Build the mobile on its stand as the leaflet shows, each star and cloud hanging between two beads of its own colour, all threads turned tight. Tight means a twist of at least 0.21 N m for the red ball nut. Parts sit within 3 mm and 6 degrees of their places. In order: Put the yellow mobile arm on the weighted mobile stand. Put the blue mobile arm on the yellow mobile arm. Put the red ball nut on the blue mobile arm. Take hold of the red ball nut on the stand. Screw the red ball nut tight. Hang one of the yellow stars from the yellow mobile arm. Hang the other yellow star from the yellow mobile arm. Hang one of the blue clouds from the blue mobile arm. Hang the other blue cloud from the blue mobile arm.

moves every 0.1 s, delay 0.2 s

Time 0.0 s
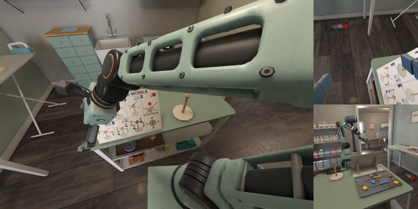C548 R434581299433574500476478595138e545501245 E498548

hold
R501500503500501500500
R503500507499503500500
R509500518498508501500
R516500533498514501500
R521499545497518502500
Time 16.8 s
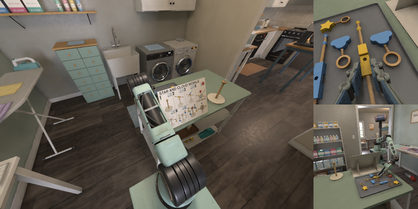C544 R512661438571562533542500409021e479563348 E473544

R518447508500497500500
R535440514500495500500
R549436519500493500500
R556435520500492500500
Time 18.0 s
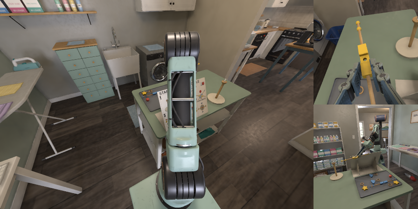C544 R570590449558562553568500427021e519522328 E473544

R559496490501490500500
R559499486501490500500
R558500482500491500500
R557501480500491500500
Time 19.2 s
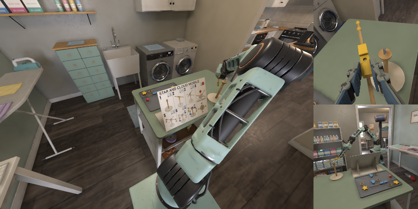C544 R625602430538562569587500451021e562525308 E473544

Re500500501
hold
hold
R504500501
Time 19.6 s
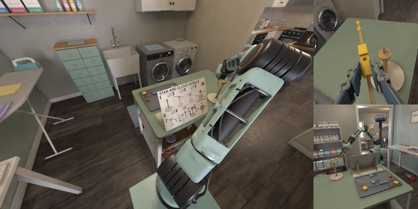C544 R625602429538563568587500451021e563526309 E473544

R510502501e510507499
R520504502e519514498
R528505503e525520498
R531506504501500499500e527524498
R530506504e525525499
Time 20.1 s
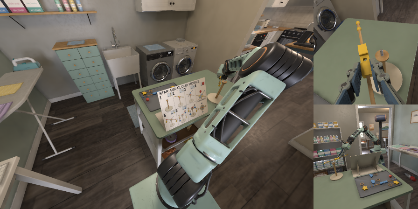C544 R631603430538563568587500451021e570532308 E473544

R522508503
R513510502
R505509501
R501506500
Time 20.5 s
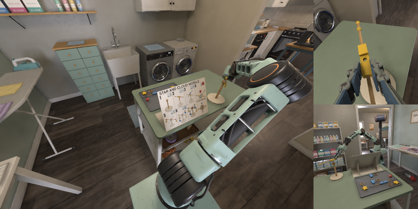C544 R642606431539562568587500451021e578540308 E473544

hold
hold
hold
hold
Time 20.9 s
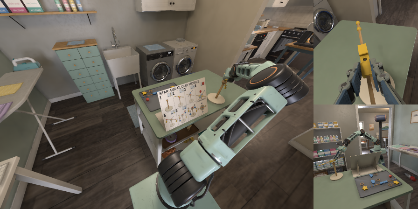C544 R643609431539562568587499451021e578541308 E473544

R500503500
R500506500
R500510500
R500512500
R500510500
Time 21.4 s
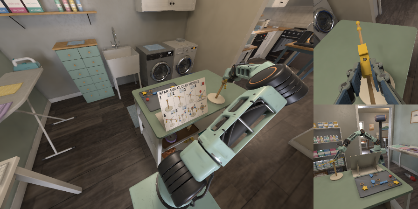C544 R643610431539562568587499451021e578541309 E473544

R500508500
hold
R500501500500500500521
hold
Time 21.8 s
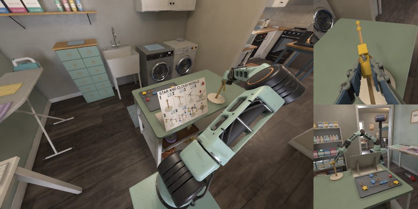C544 R643614431539562568587499451021e578542310 E473544

hold
hold
hold
hold
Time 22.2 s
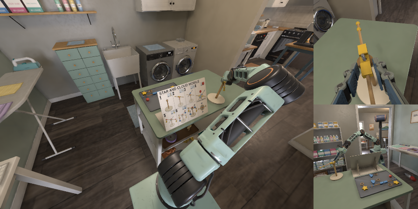C544 R643614431539562568587499451042e578542310 E473544

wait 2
R497485497
R492469496500501500500
R482452504499504500500
R471449517499506501500
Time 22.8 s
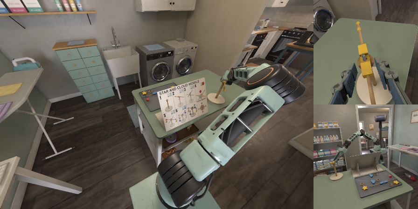C544 R642610431539562568587499451042e576538308 E473544

R459465529499509501500e464486526
R452487534498512501500
R449500533498513501500
R446500528499513501500
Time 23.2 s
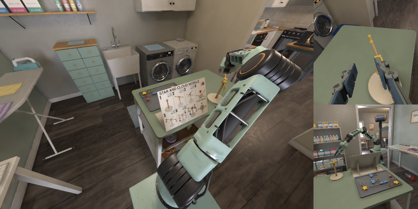C544 R631593438544563564583500444042e566532314 E473544

R447500519499513501500
R445500514499512501500
R444501508498512501500
R443501502498513501500
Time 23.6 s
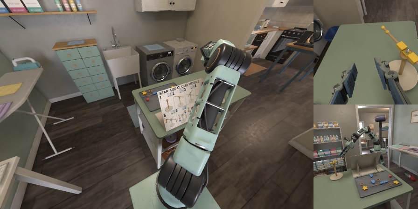C544 R606593451555565552569500427042e545533331 E473544

R441501496499513501500
R442502490499512501500
R444501484499511502500
R450500483499510502500
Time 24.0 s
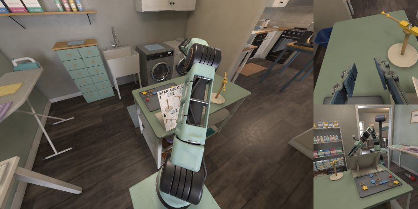C544 R585593452562567542556500417042e533534336 E473544

R465500486499508501500e484499502
R480501491
hold
R499501499499501501500
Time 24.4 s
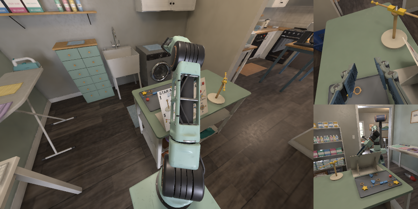C544 R563593446566568532543501410042e522532337 E473544

hold
hold
hold
B500502500
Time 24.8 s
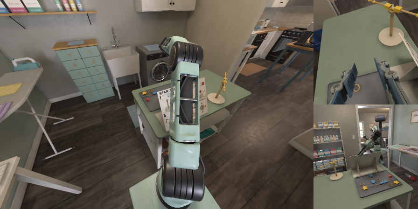C544 R562594446566568530542500409042e521532338 E473544

B500507500
B500513500
B500518500
B500522500
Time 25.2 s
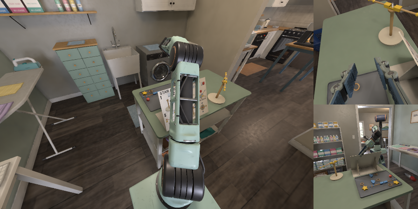C544 R562594446566569530542500409042e521532338 E473544

B500525500
B500529500
B500532500
B500535501
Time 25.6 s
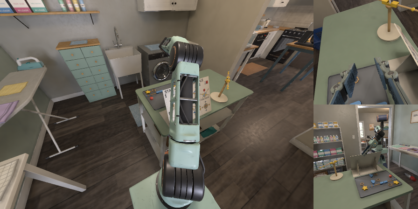C544 R562593446566569530542500409042e523532338 E473544

B499536501
B499537500
B500537500
B500537500
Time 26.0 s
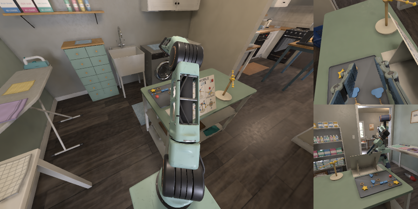C544 R562593446566568530542500409042e523532339 E473544

B500535500
B500533500
B500531500
B500528500
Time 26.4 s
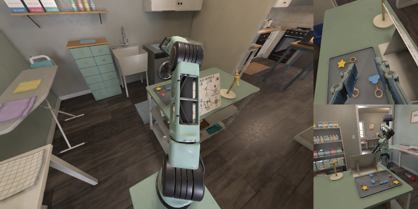C544 R562593446566568530542500409042e521532338 E473544

B500524500
B500519500
B500514500
B500510501
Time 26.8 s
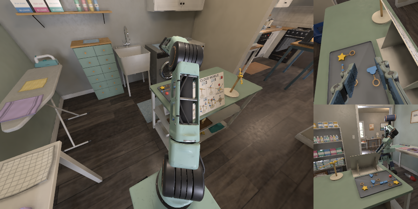C544 R562593446566568531542500409042e521532338 E473544

hold
B505501500
B517500500
B533501500
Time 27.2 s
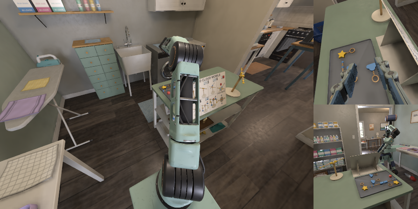C544 R562593446566568531542500409042e521532338 E473544

B547502501
B554503501
B557503501
B555503501
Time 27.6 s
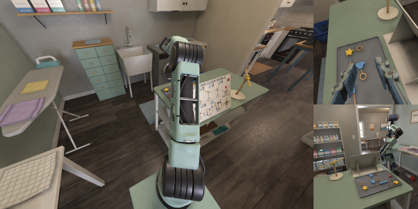C544 R562594446566569531542500409042e521532337 E473544

B549502501
B537501500
B523501500
hold
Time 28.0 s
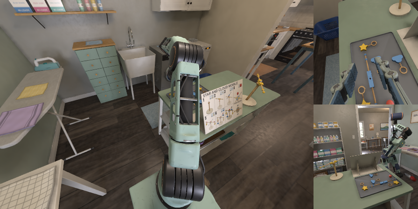C544 R562594445566568530542500409042e523532335 E473544

hold
hold
hold
hold
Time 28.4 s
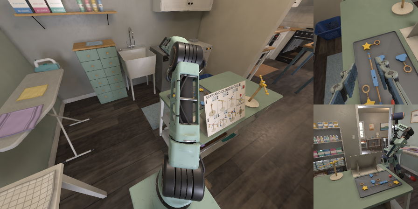C544 R562593446566568530542500409042e521533338 E473544

hold
R499503500500500500488
R498510500
R498523500
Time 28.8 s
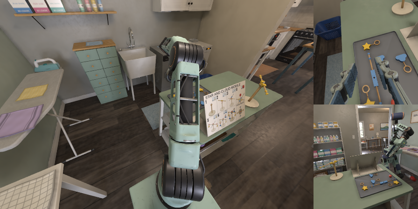C544 R562594446566568530542500409042e521532338 E473544

R499536500
R500546500
R500553500
R500555500
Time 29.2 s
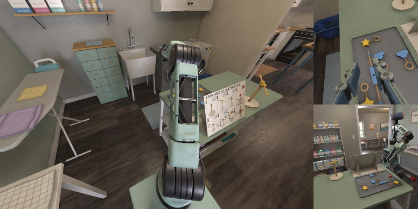C544 R561605446566568530542500409030e521534339 E473544

R500553500
R500553500
R500552500e500524515
R500549500e500524513
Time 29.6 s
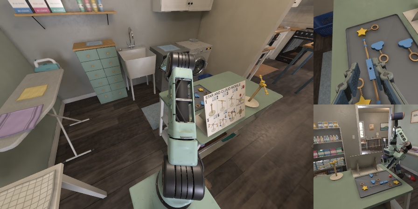C544 R561631446566568530542500409030e519544346 E473544

R501541500e498521511
R499527500e498514507
R499514499e499507504
R500505500e500503502
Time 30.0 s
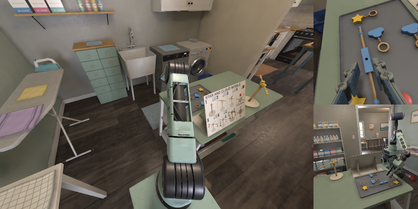C544 R562648446566568530542500409030e519552350 E473544

R500502500500500500500e501501500
hold
hold
hold
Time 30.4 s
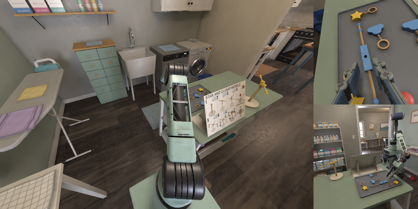C544 R561650446566568530542500409030e519554351 E473544

hold
R503506502
R506512503
R509517504
R510517505
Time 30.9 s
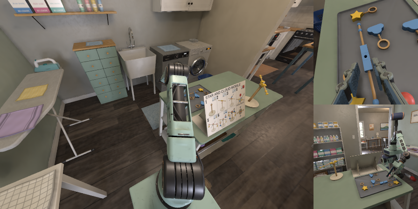C544 R563653446566568530542500409030e520556352 E473544

R510518505
R509516505
R507511504
R504507502
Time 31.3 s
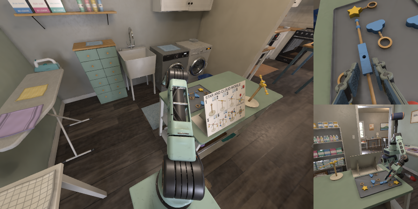C544 R567660448566568530542500409030e521563355 E473544

R502504501
hold
R500500500
hold
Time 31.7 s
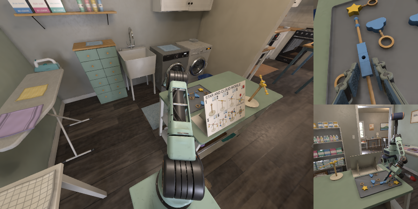C544 R568662449566568530542500409030e522565355 E473544

hold
hold
R500500500500500500478
hold
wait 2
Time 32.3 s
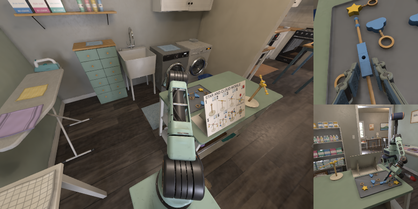C544 R568662449566568530542500409022e522564355 E473544

hold
hold
R500497500
R500493500
R499480500
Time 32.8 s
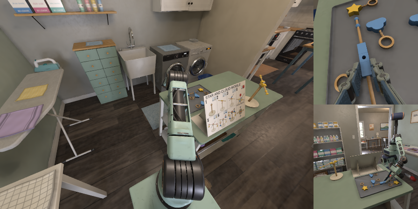C544 R568662449566568530542500409021e522564355 E473544

R499463500
R499448500
R501440500500500500500
R501437499
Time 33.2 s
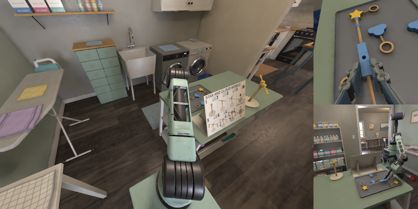C544 R568653449566568531542500409021e522559353 E473544

R500436500e506472484
R500436500e505476485
R500438500e503480487
R500440500
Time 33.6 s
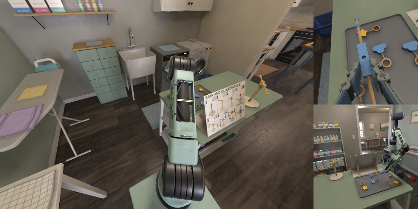C544 R568623449566568531542500409021e524542345 E473544

R500444500
R500456500
R500474500500500499500
R500490501
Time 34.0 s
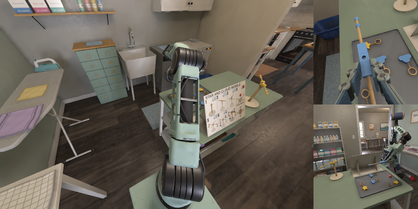C544 R568601449566569531542500409021e524537341 E473544

R500496501
hold
hold
hold
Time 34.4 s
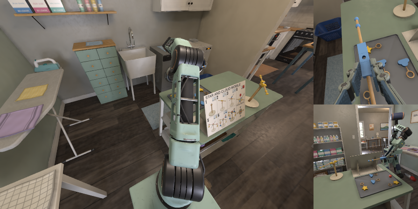C544 R568593449567568531542500409021e523536340 E473544

B496500500
B485500500
B470500500
B456499500
B446499500
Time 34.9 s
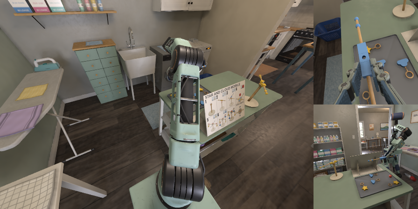C544 R568594448567568530542499409021e524536339 E473544

B443499500
B444499500
B451499500
B461500500
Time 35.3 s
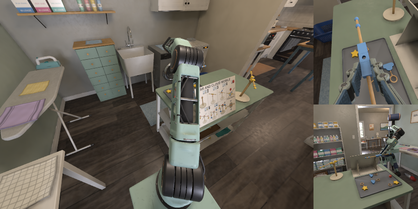C544 R568593449567568531542500409021e524535338 E473544

B476500500
R498501502
B500498500
B502496500
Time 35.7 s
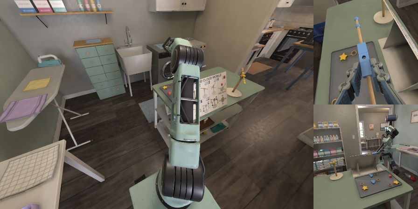C544 R568593449566568531542500409021e523535340 E473544

B500494500
B500491500
B499488500
B499486500
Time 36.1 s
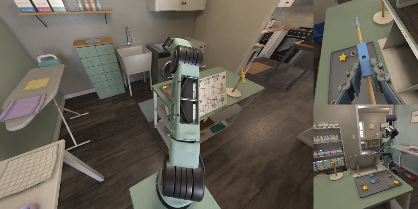C544 R568593449567568531542500409021e524536340 E473544

B499483499
B500481499
B500479500
B499477500
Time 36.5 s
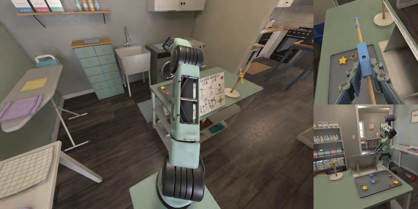C544 R568593449567568531542500409021e524536341 E473544

B499474500
B500472499
B500470499
B500468499
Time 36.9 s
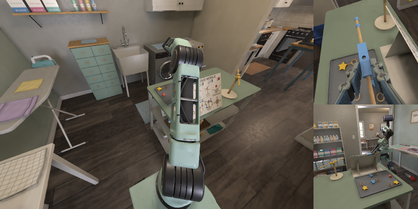C544 R567593449567568531542500409021e525536341 E473544

B499467500
B499465500
B499465499
B500464499
